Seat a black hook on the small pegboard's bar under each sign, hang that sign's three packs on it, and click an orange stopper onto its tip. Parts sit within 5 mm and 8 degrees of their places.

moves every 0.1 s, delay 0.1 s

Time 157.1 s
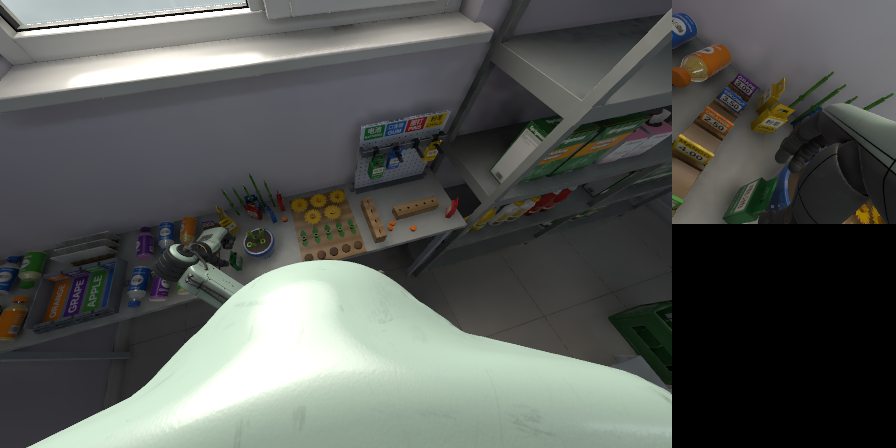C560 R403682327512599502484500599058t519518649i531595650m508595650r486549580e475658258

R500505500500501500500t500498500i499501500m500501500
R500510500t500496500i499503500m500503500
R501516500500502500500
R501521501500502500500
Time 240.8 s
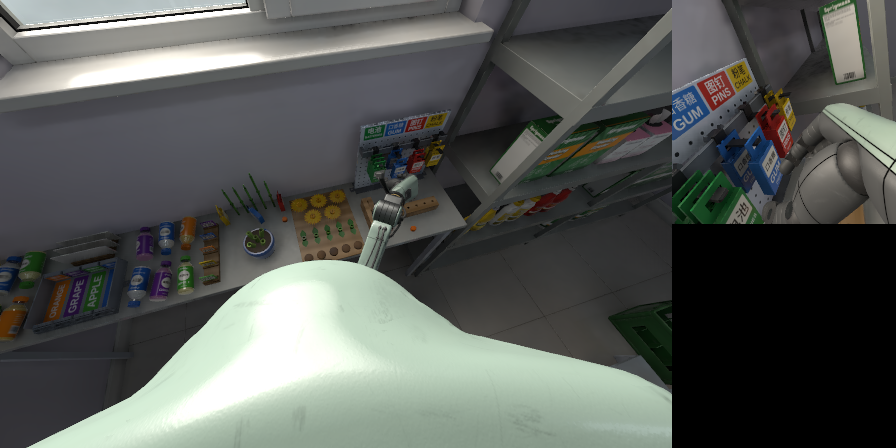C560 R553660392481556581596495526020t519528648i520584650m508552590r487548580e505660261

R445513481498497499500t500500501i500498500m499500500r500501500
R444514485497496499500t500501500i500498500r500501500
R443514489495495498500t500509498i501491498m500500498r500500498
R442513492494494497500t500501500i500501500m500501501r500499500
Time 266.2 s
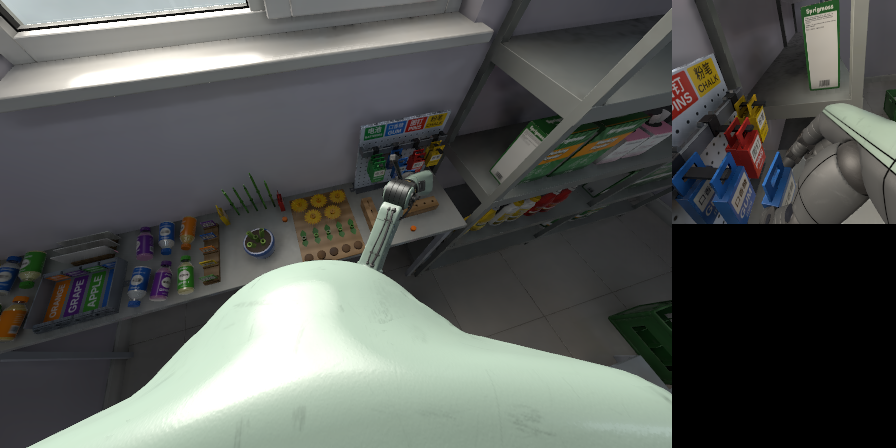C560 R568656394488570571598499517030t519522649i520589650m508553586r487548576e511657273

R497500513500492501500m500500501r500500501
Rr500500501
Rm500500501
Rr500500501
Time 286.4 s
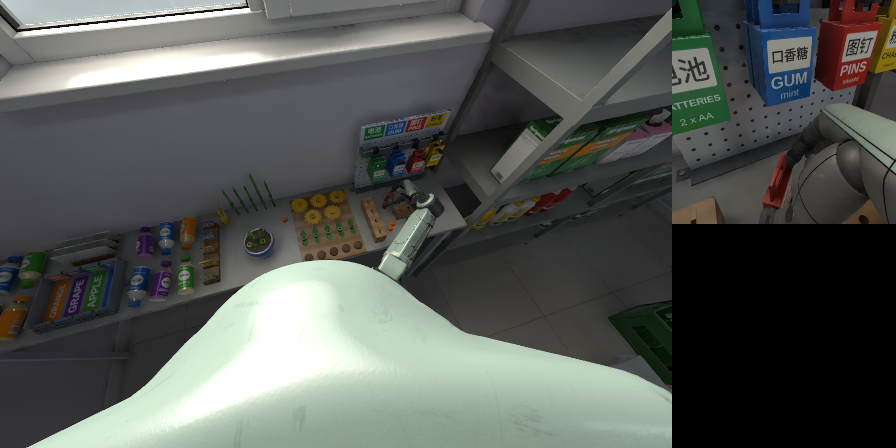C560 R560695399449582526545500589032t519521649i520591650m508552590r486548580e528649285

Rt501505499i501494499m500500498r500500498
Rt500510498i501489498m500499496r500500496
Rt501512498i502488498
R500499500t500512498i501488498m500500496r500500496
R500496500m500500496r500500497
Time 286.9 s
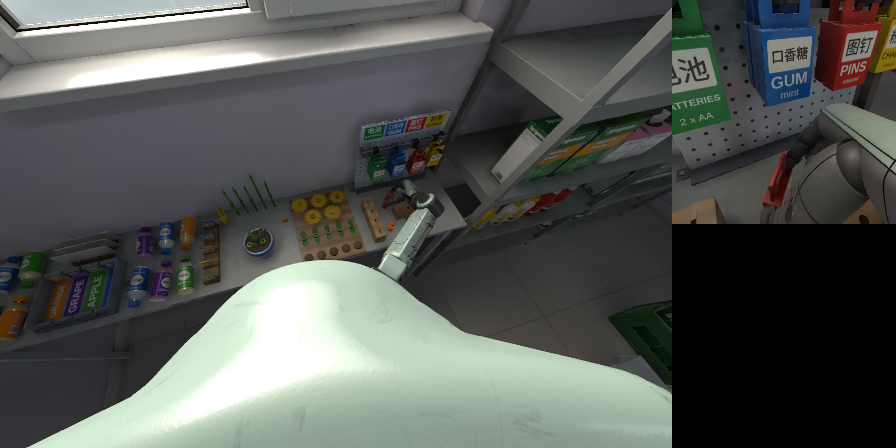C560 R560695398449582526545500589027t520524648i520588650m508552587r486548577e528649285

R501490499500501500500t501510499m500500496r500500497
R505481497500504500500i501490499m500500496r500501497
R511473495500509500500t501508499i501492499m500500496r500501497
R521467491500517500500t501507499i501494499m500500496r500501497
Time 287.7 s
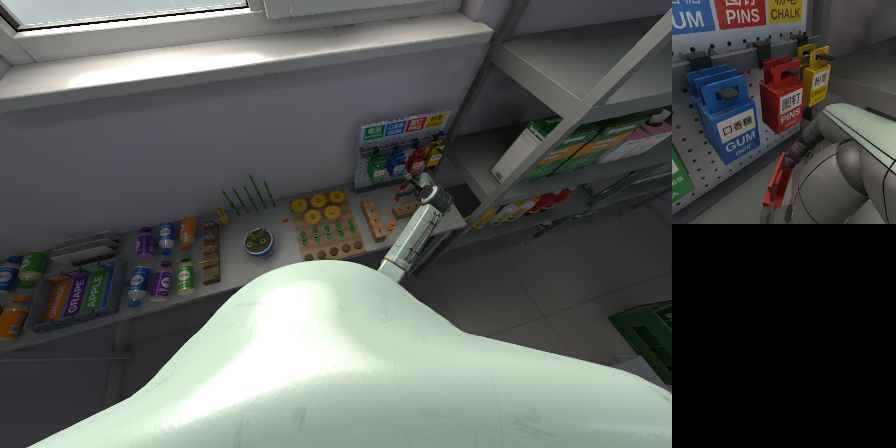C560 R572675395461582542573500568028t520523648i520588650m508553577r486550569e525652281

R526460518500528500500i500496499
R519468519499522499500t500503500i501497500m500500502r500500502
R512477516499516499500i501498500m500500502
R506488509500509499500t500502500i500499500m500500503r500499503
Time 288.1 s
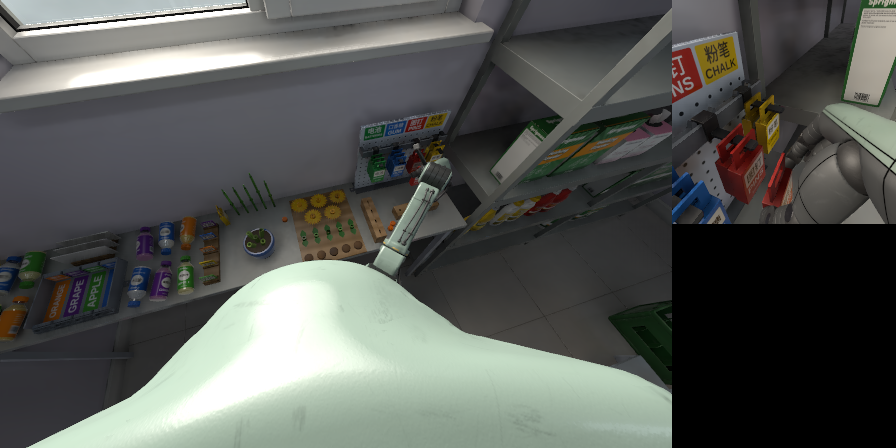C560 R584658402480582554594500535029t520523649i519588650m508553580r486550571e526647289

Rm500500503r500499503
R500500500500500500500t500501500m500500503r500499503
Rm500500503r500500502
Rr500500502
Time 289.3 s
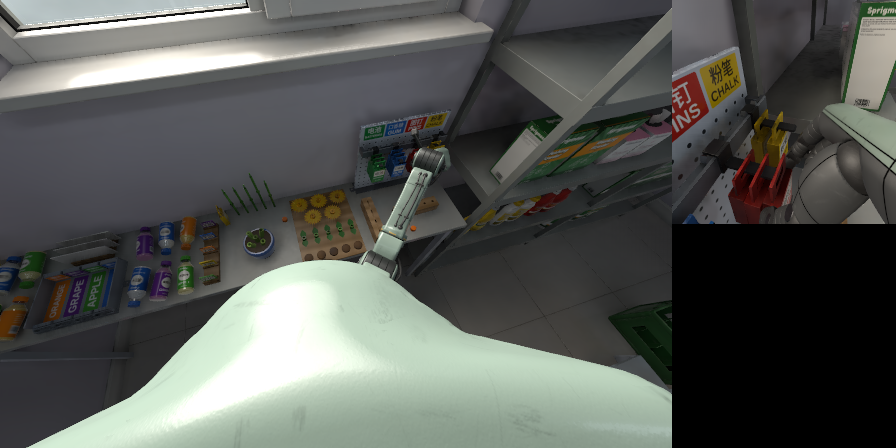C560 R584656411484581557596500527030t519522649i519589650m508552587r486549578e527643297

R498500505
R499499501
hold
hold
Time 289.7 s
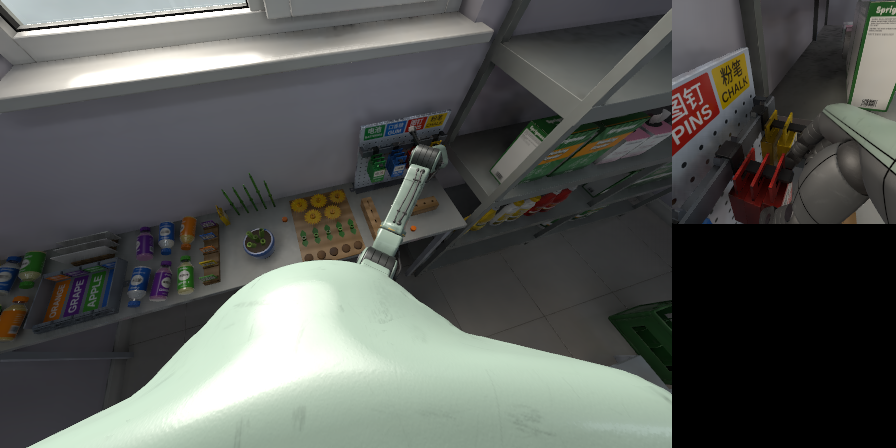C560 R583656414484580557596500527030t519522649i519589650m508552587r486549578e527642298

hold
Rt500501500
Rt500501500i500499500
Rt500499500i500501500
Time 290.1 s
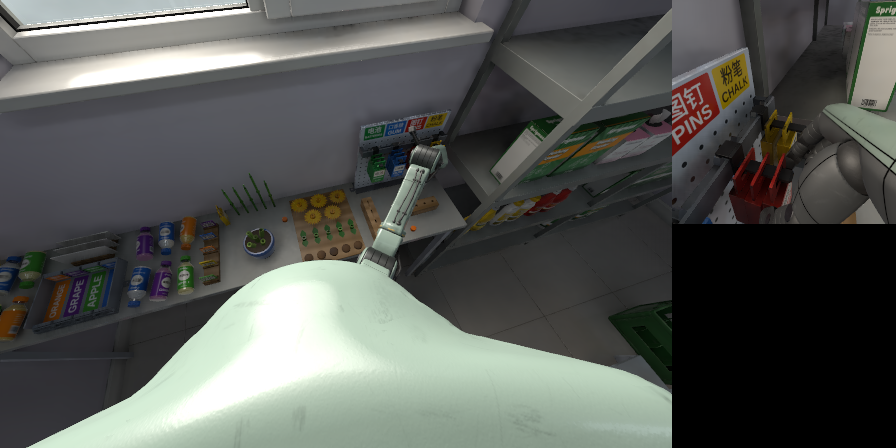C560 R583656414484580558596500527030t519522649i519589650m508552587r486549578e527642298

hold
Rt500498500i500501500
R500500500i500502500
Rt500497500i500504500
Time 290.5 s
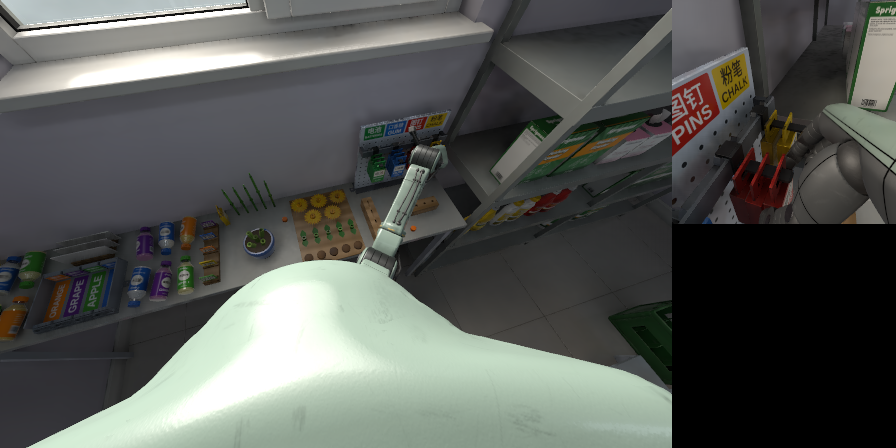C560 R583656414484580558596500527032t519521649i519590650m508552587r486549578e527642298

Rt500496500i500505500m500500501r500500501
Rt500497500i500503500m500500502
Rt500499500r500499501
R500499500r500499501
R501496498
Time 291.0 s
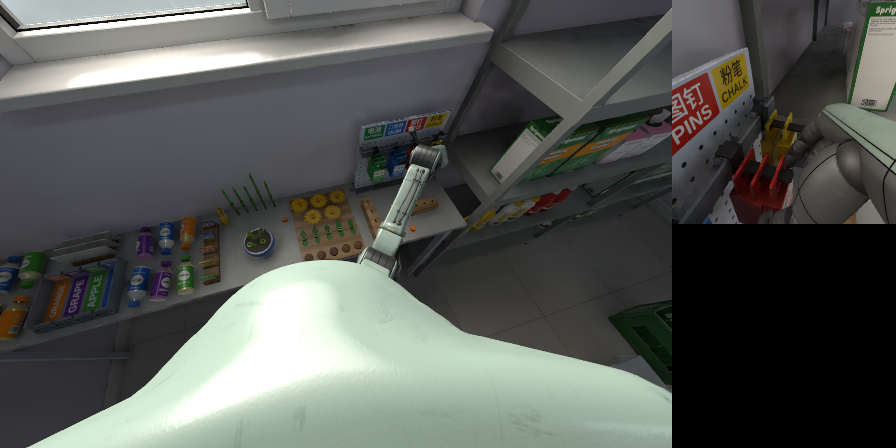C560 R583656414484580558596500527037t519517649i519595650m508552589r486549579e527642298

R501492494
R501487489
R499483484
R489483480
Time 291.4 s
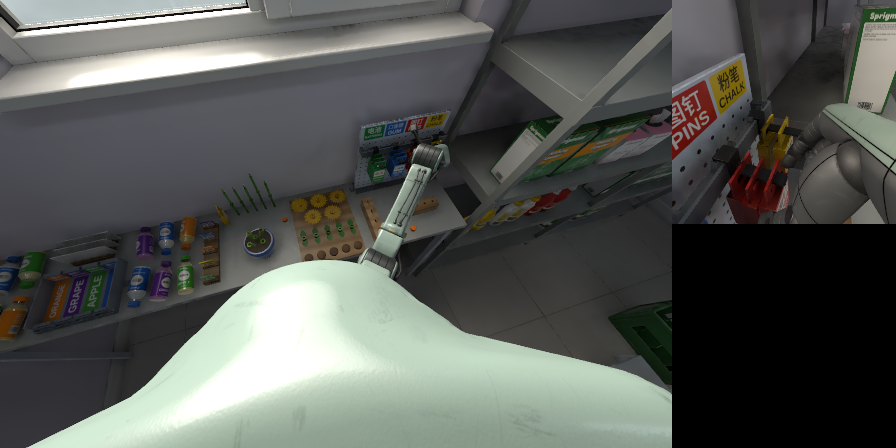C560 R584653412484580558596500527037t519517649i519595650m508552589r486548579e527643297

R477487478
R463495476
R451501475
R445505474
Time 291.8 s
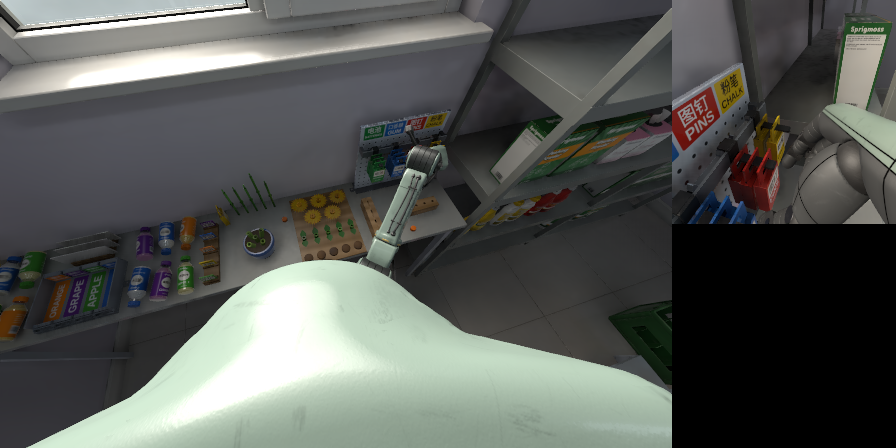C560 R574647402484580558596500527037t519518649i519595650m508552589r486548579e522648291

R444506474
R443506474
R443506474
R443506474
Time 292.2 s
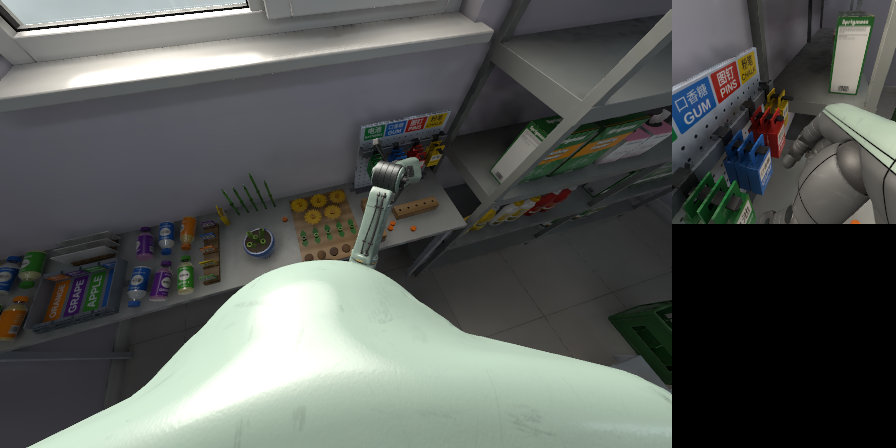C560 R550649391484580558596499527037t519517649i519595650m508552589r486548579e509656279

R443506475
R442507476499498500500
R442507476499496499500
R442507479499493498500
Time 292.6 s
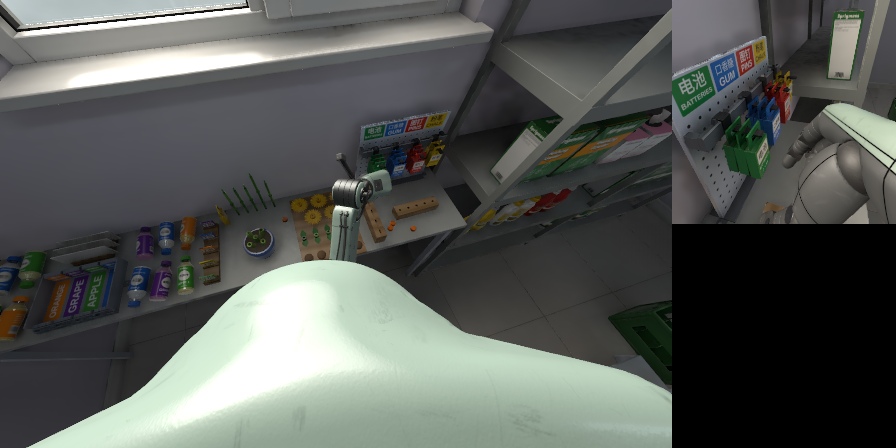C560 R525652379485580558596499527037t519517649i519595650m508552589r486548579e500660266

R442508482498490497500
R441508485497487495500
R440509487496484494500
R439510489496480493500
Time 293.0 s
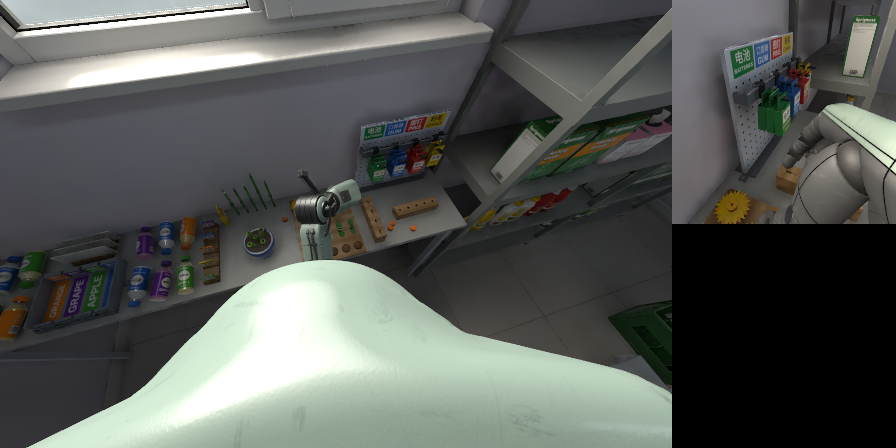C560 R503654372482582555593495537037t519517649i519595650m508552589r486548579e497661256

R438510491496478492500
R438510491496478491500
R438510492496478491500
R438510492496477492500
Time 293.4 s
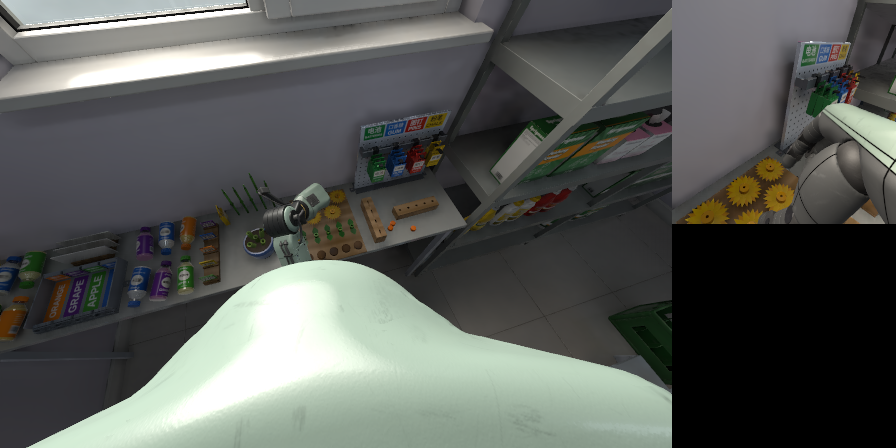C560 R473659366479588543575486565037t519517649i519595650m508552589r486548579e495661253

R438510492496477492500
R438510491496478491500
R438509491496478491500
R437510491496478492500
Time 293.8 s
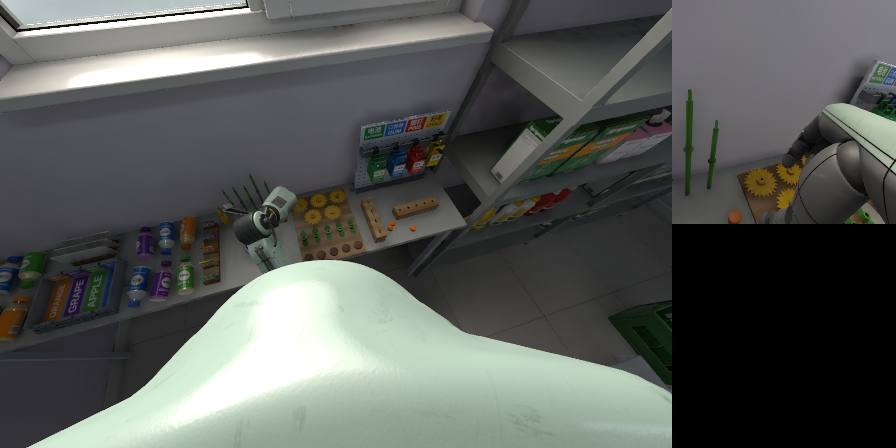C560 R447663362480593531547482586037t519517649i519595650m508552589r486548579e491661256

R437510492496478492500
R437510491496477491500
R437509491496477491500
R437509493496478492500
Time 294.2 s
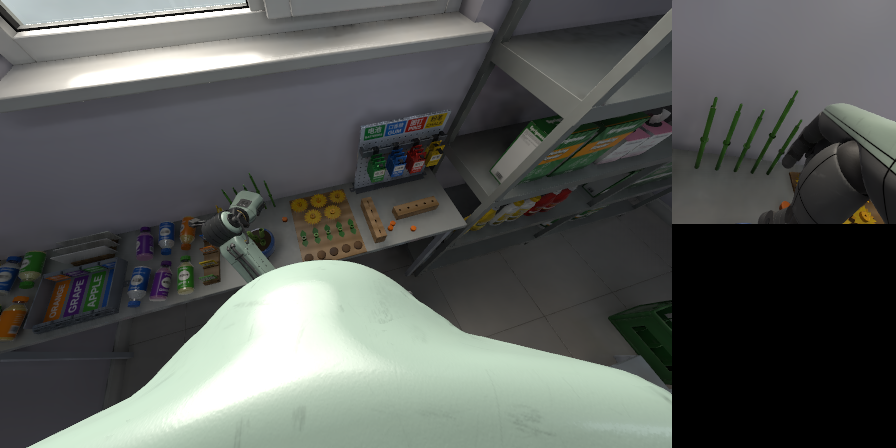C560 R420668357486597519514483597037t519517649i519595650m508552589r486548579e482659262

R439510496496478492500
R446511504496478491500
R453512515497478491500
R461513527497478492500
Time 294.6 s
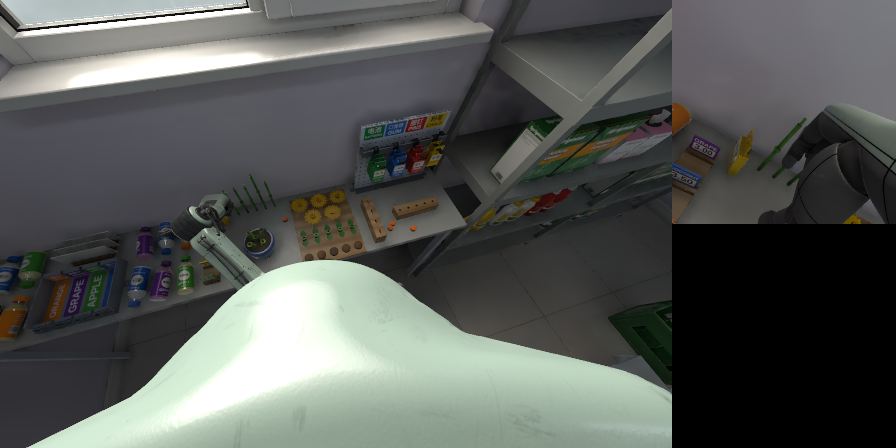C560 R395672356495599510480489597037t519517649i519595650m508552589r486548579e468654271

R470513536496480493500
R479511536497483494500
R487509531498487496500
R494505518500493499500
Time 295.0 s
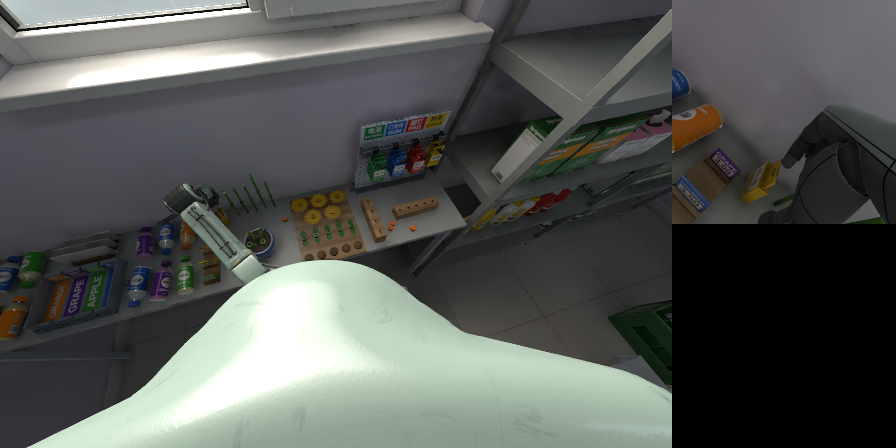C560 R382678369506600504452499588037t519517649i519595650m508552589r486548579e457644285

hold
hold
R500500500500500500500
hold
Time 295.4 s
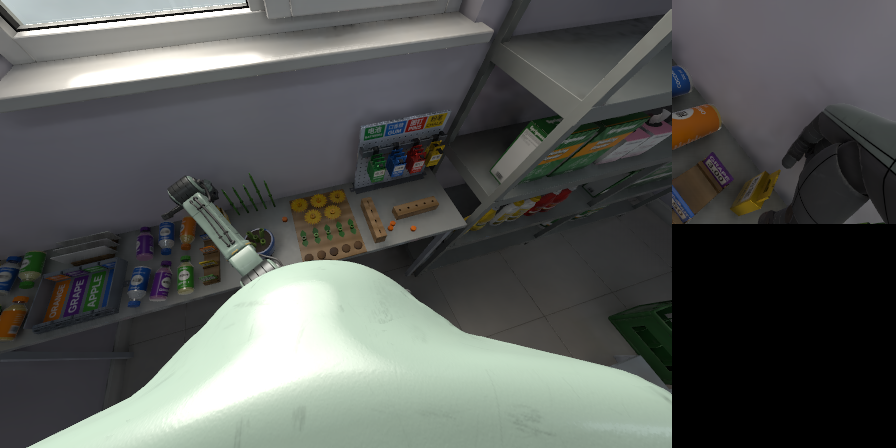C560 R380679374507600504447500585037t519518649i519595650m508552589r486548579e456641289

hold
R500503502
R499508503500501500500
R499514504
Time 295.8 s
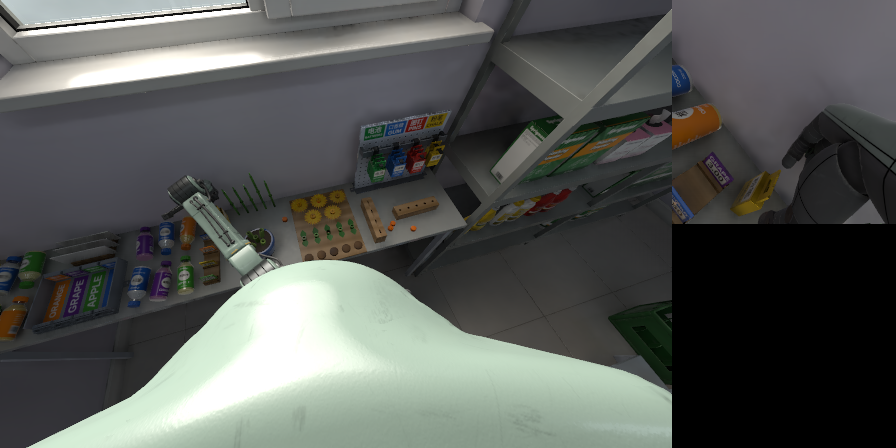C560 R380680374508600504447501585037t519518649i519595650m508552589r486548579e455641289

R499519506500501500500
R499520506
R498518505501501501500
R499516504
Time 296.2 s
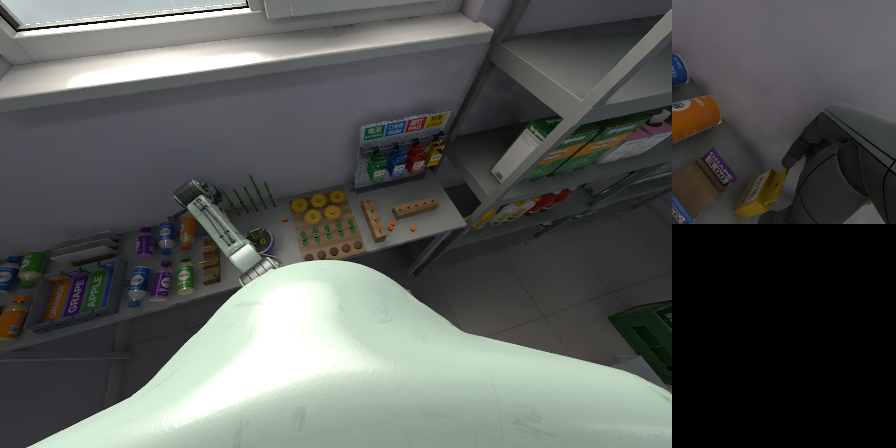C560 R380688376508600504448501585037t519518649i519595650m508552589r486548579e455640290

R499515503
R500512502500500500500
R500508502
hold
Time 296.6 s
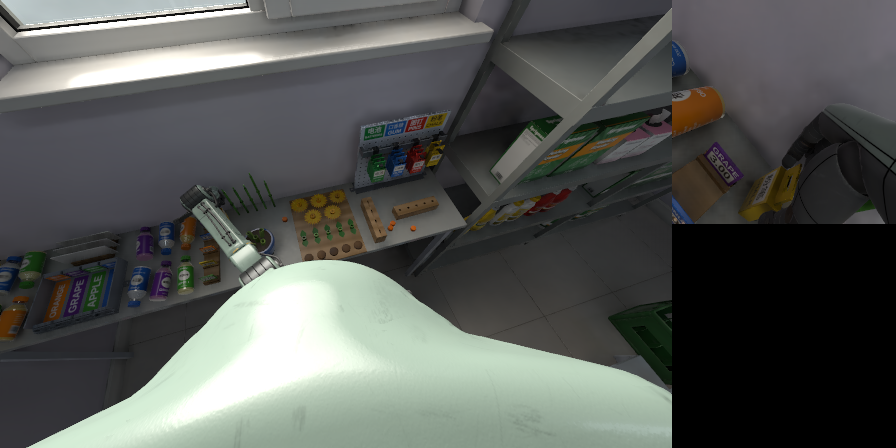C560 R379694378507600504448500586037t519518649i519595650m508552589r486548579e455640290

hold
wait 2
Rt500502500i500498500
Rt500505500i500494500
hold
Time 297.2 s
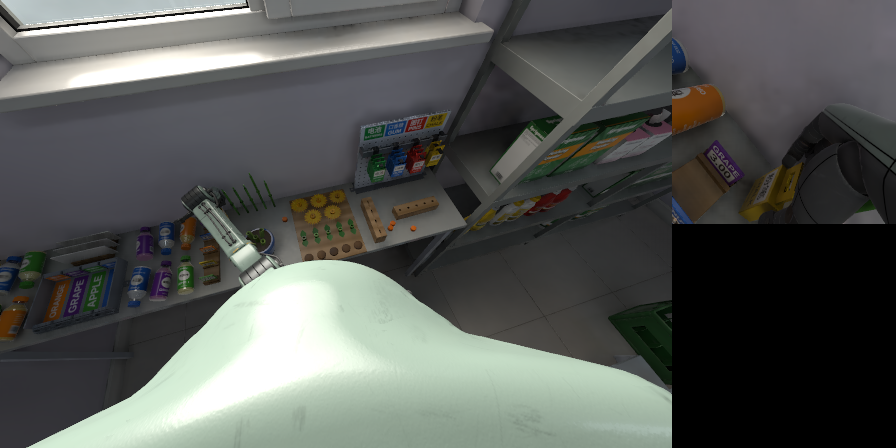C560 R379695378507600504448500586037t519518649i519595650m508552589r486548579e455640290

Rt500501500i500498500
Rt501505499i501494499m500500499r500500499
Rt501510498i501490498m500500496r500500497
Rt501513498i502487498r500500496
R500497499i501489498m500500496
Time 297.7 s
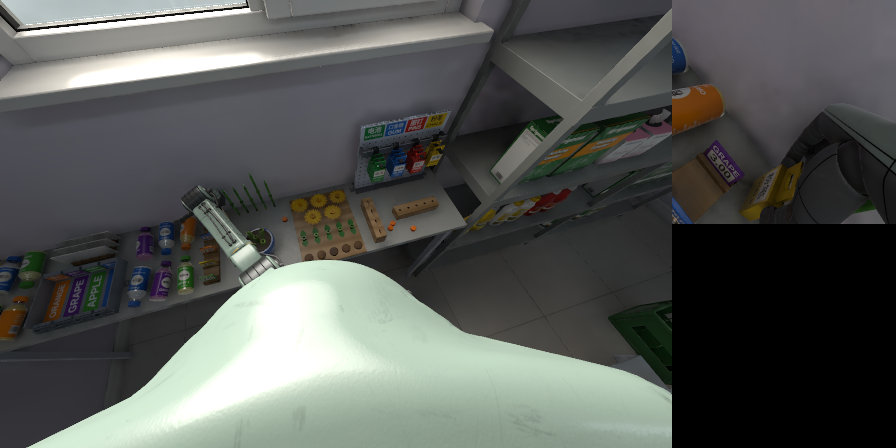C560 R379695378507600504448500586028t520523649i520588650m508553588r486548578e455640290

R500492498t500510499m500500496r500500497
R501484496t500508499i501492499m500500496r500500497
R503477494t500506499i501494499m500500496r500500497
R505474492500501499500t500505499i500496499m500500496r500501497
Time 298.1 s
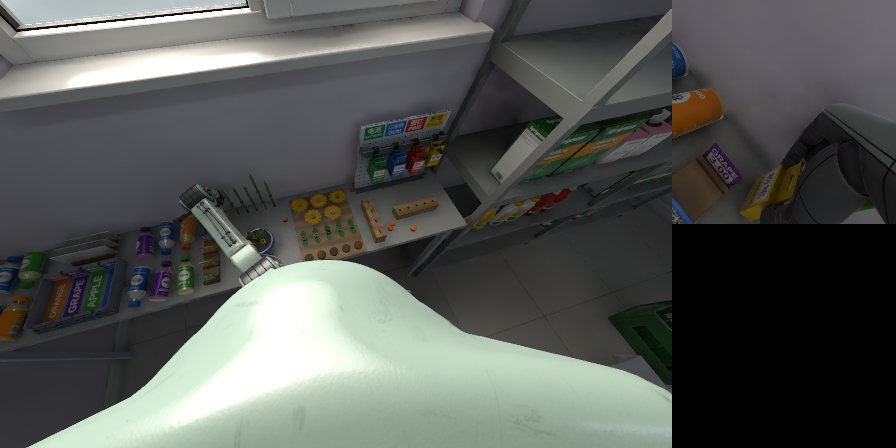C560 R379691377507600504448500586028t519523649i520588650m508553582r486548574e455640290

R509473489500502498500t500503500i500497500m500501498
R518476484501504497500i500497500m500500501r500502500
R528480480501507496500t500504500i501495500r500501501
R540485480501509495500i501496499
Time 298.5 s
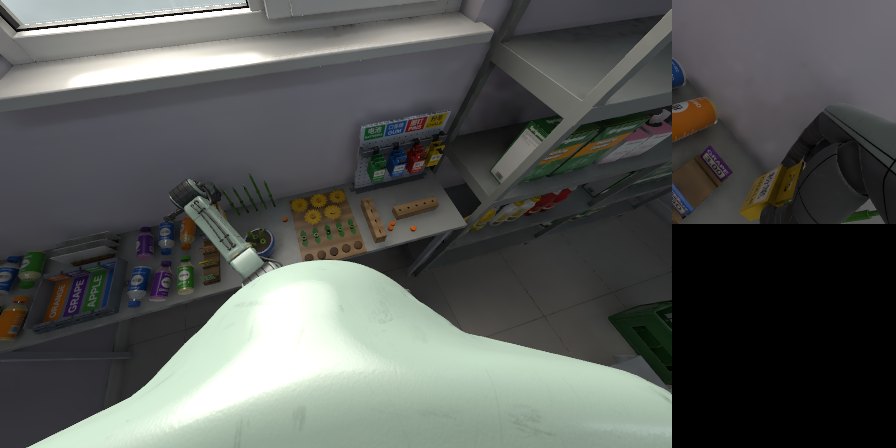C560 R384680372509599505451500587029t519523649i519589650m508553579r486549571e457643286

R548487483501511494500t500503499i500497499m500500502r500500501
R553489491501512494500i500498500m500500502r500499502
R555489500501512494500t500502499m500500503r500499502
R557489509500512495500t500506499i501494499m500500501
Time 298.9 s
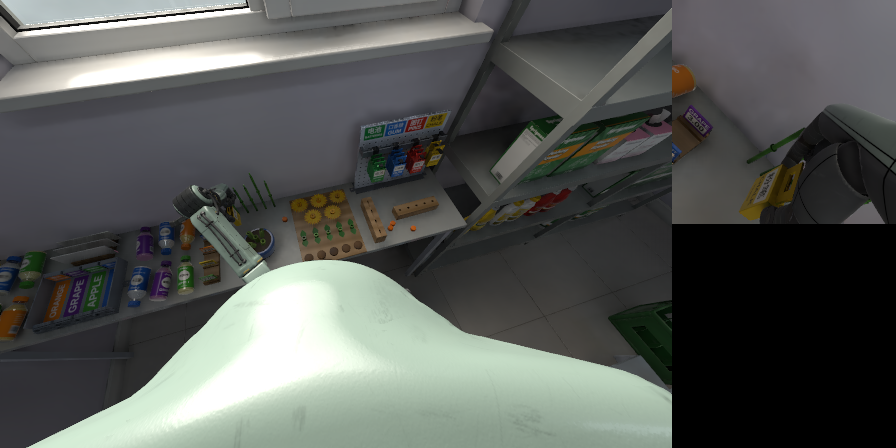C560 R404674365516598506466500594029t519523649i519589650m508553582r486550573e465650279

R557488516500512496500t500507500i501493499m500500498r500501498
R558488520500512496500t500506500m500500497r500501497
R559488520500512496500m500500497
R559488518501512496500t501505499i501495499
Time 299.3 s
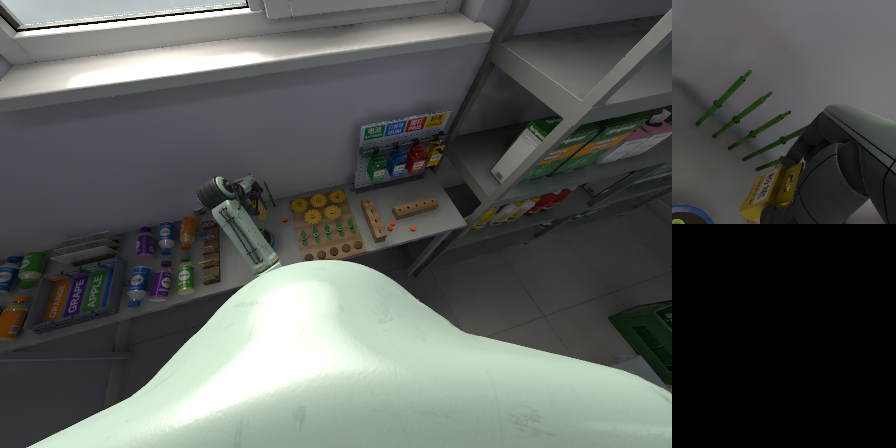C560 R429669371522597503483501598028t519523649i519588650m508553581r486550572e472652280

R558488516501512496500t500504499i500497499
R559489511500512496500t500503500i500497500m500500502r500500501
R560488508500513497500t500504500m500500503r500499502
R560489503500513497500t500507499i501493499m500500502r500500501
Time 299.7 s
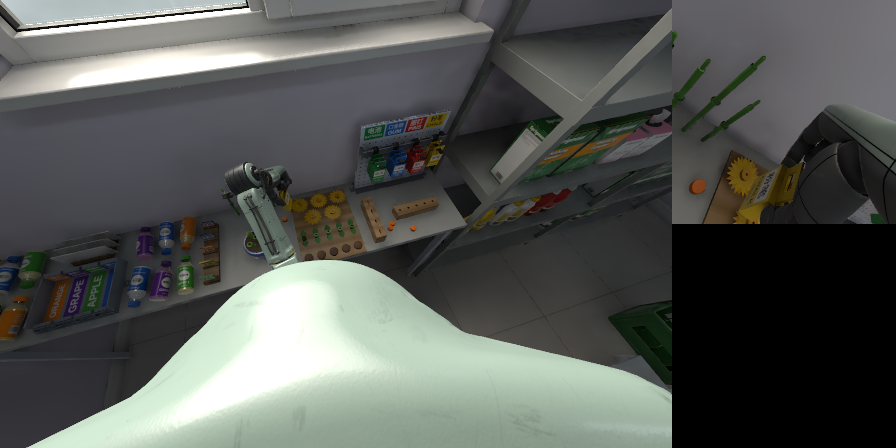C560 R455663377527596499501501600029t519523649i519588650m508553580r486550571e478652283

R560488498499513497500m500500498r500501499
R560488495499513497500t500506499i501494499
R560489493499513497500t500504500i500496500m500500499
R561489493499514497500m500500502r500499501
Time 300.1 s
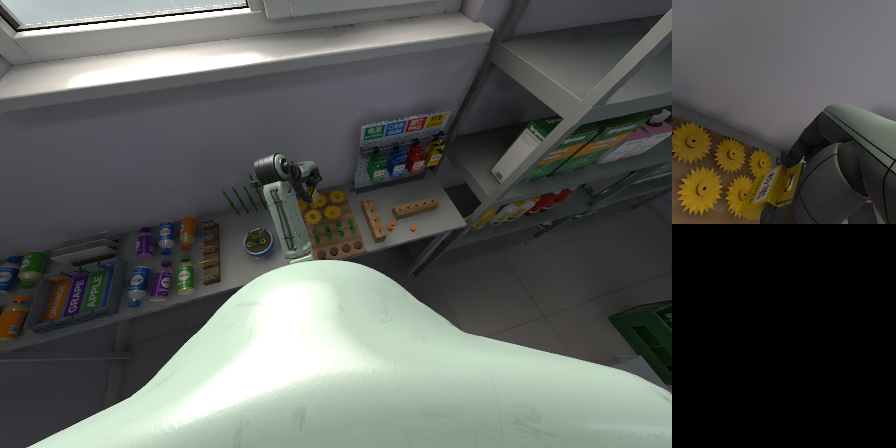C560 R481658376529596493520501598028t519523649i519588650m508553580r486551572e485653284

R561490496500515498500r500499502
R560492501500515499500t500503499i500497499m500500503r500499503
R560494506500516500500
R560496512501517501500m500500503r500499502
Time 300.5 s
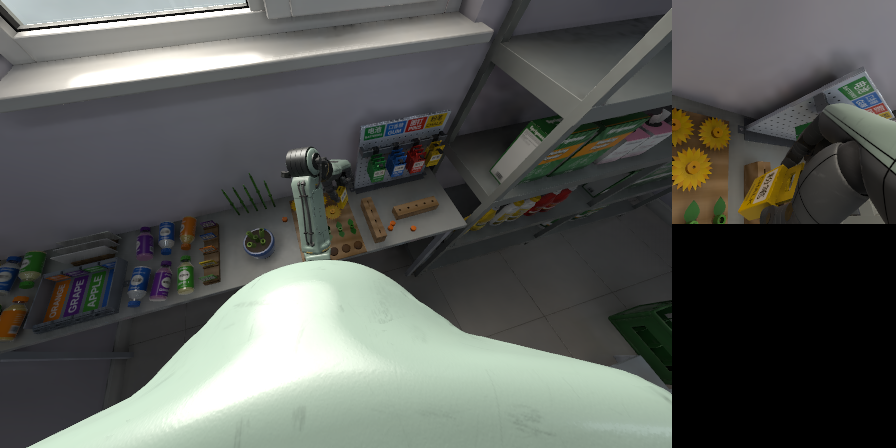C560 R505655374528595487538501592029t519523649i519588650m508553582r486550573e493653287

R559498516501518502500r500499502
R559499519502518503500t500507499i501493499m500500501r500500501
R560500520503519503500t501511499i502490499m500500497r500501497
R560500518504519504500t501511499i502489499m500500496
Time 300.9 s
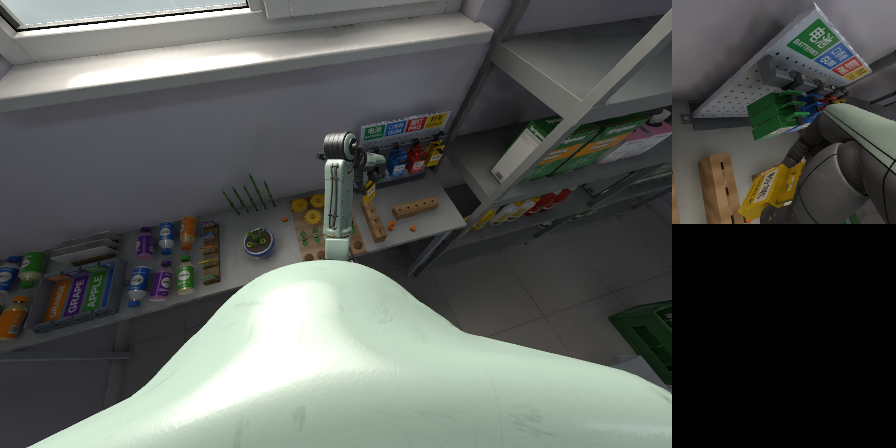C560 R534653380519596481564503577029t519523648i519588650m508552585r487549576e502648296

R561500515504518504500i501490499r500500497
R563500512504518503500t501508499i501492499m500500496r500501497
R562499510504518503500t500506499i500494499r500501497
R560499513504516502500t500505499i500495499m500501498
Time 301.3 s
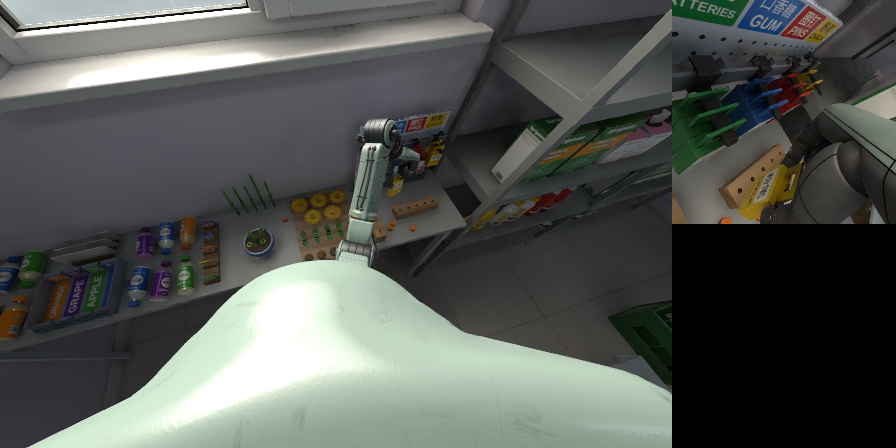C560 R560654386507598482582504556027t519524649i520588650m508553581r486550572e515640306

R557500518504513501500t500504499i500496499m500500501r500500501
R551501524504510500500t500503500m500500503r500499503
R545502529504507499500i500497500m500500504r500499504
R539502530504505498500t501504500i501496500m500500504r500499503
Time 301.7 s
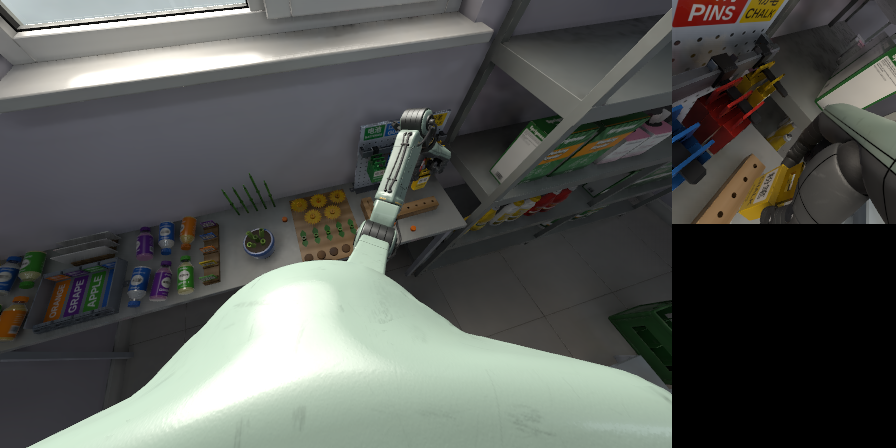C560 R584654394500599485592505538029t519523649i519588650m508553580r486550571e527629314

R535502529504503498500m500500502
R531502527504502498500t500504499
R527501523504502498500t500503500i500497500r500500501
R521501517m500500501
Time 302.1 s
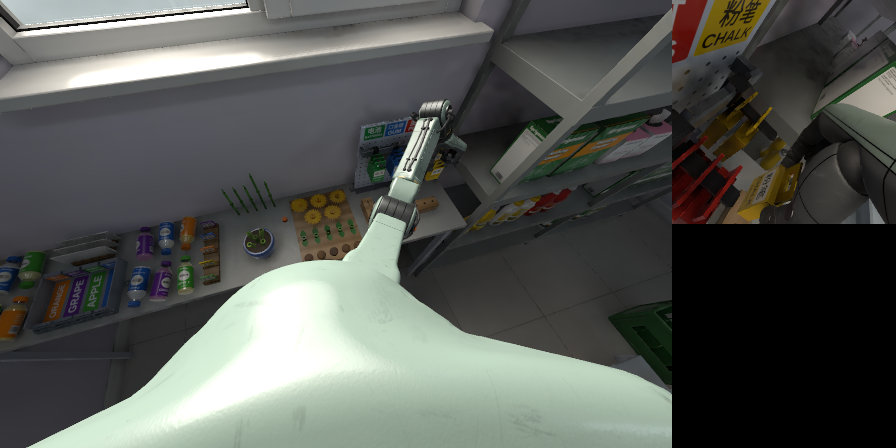C560 R600655406501599489594503533029t520523649i520588650m508553584r487549574e536615323

R510500509502501498500m500500502r500500502
R502500504502500499500t500502499i500497499
Rm500500502r500500502
Ri500498500
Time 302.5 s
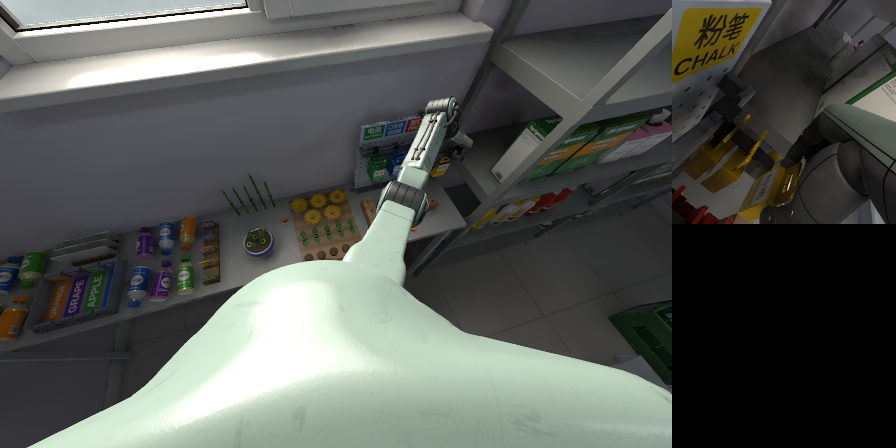C560 R606655411502600491595501532029t519523649i519588650m508553585r486549576e539608326

Rt500503500m500500502
Rt500507499i501494499m499500500
R499499500m500500497r500500497
Rt500505499i501495499m500500496e500504501
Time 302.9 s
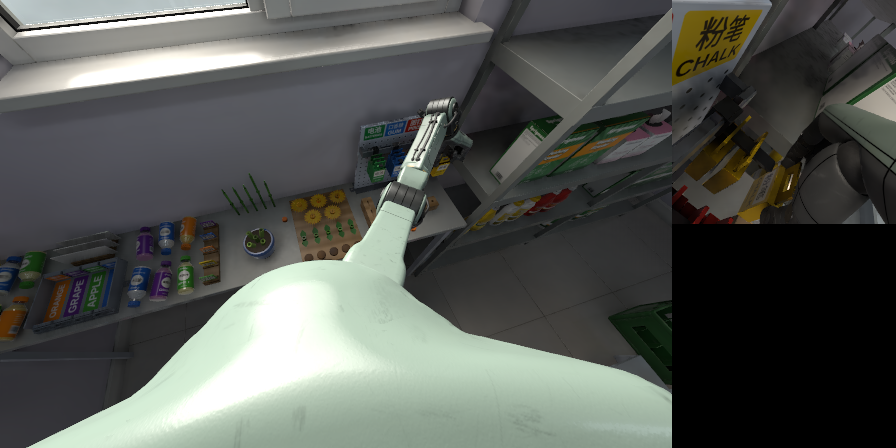C560 R606655411502600492595500532029t519523649i519589650m508552587r486549577e539608325

Rt500504500r500500497e500508501
R500499500t500506500i501494500e501510502
Rt500507499m500500498r500501498e501511502
Rt500506499r500501498e501512503
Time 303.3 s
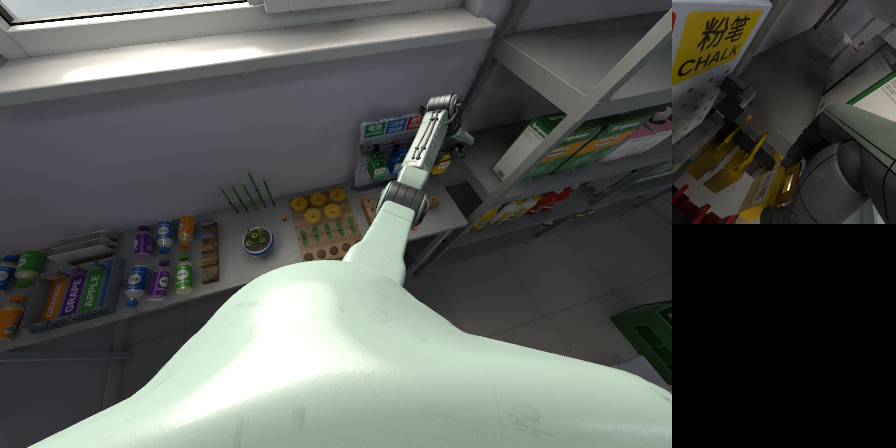C560 R606652411502600492595500532028t519523649i520588650m508553583r487549574e539608326

Rt500504499i500495499e501513503
Rt500503500i500496499r500500501e501513503
R500500500i500497499m500500502r500499502e501511503
Rt500503500m500500503e501509503
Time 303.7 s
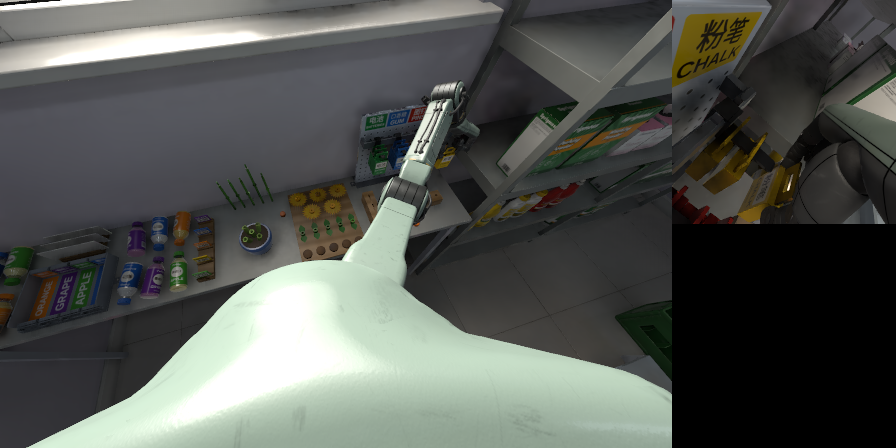C560 R606644411502600492595500532028t519523649i520588650m508553581r486550572e540606327

Ri500498500m500500503r500499502e501507502
Rm500500503r500500502
Rt500502500r500500503e500503501
Rm500500502
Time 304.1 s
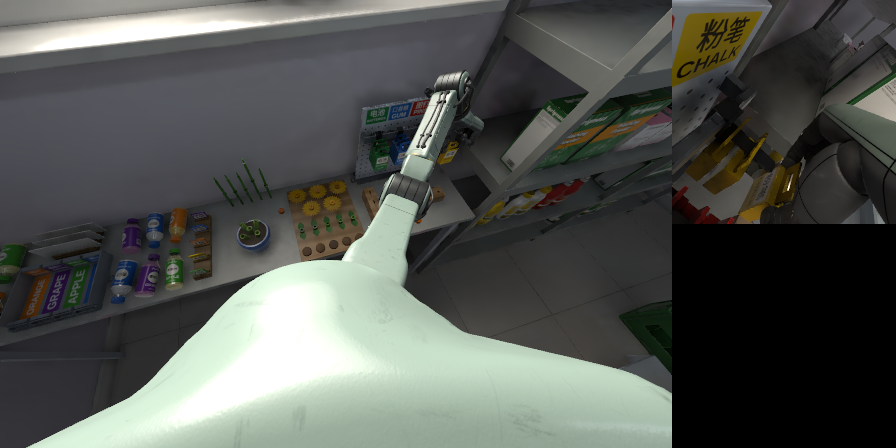C560 R606638411502600492595500532029t519523649i519589650m508552585r487549575e540603328

hold
R500500500m500500501
Rm500500501r500500501
hold
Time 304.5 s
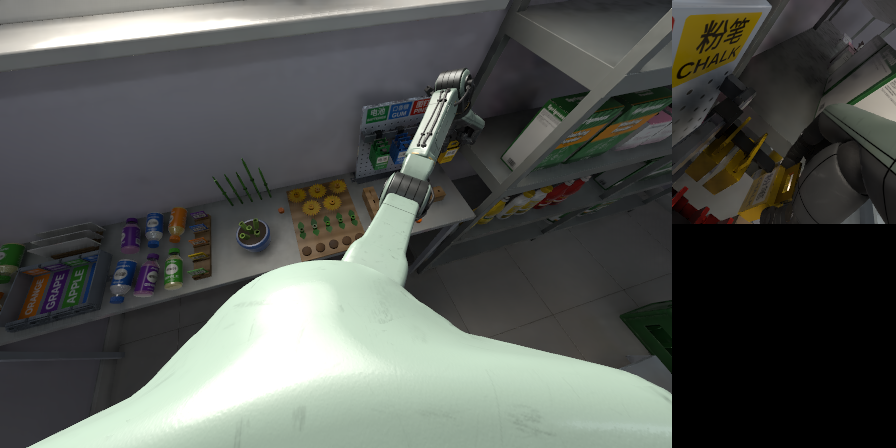C560 R606637411502600492595500532029t519522649i519589650m508552586r486549577e540603328

R499500501
R498500503500501499500m500500501
R498498507500502499500
R496497511500502499500
